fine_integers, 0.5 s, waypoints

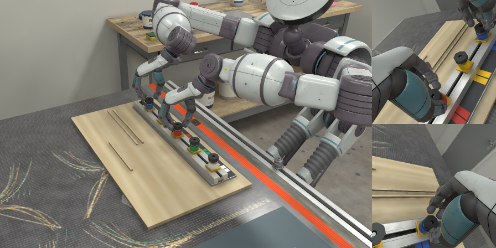R 692 -206 103, 3 -3 -100, 80 -60 4, 26, tips 13 33 152, 35 78 155, 8 79 154. L 693 13 90, 3 -3 -100, -85 53 -4, 25, tips 29 -33 153, 34 -78 154, 8 -80 154. Base. Camera 1296 1041 806, -45 -73 -52, -85 52 1
69222,-20560,10317,27827,13797,228,2572,1262,3272,15213,3454,7846,15451,756,7922,15430,69276,1284,9045,-15130,27410,-561,2541,2934,-3340,15305,3411,-7837,15372,782,-8006,15399,0,0,0

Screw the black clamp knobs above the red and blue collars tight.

66608,-24822,17317,24587,19174,169,4083,1951,2661,15312,3354,8846,15450,856,8822,15430,69201,1295,8956,-23456,20494,-229,2400,2137,-3484,15306,3412,-7888,15370,885,-7951,15490,-17,1,-4
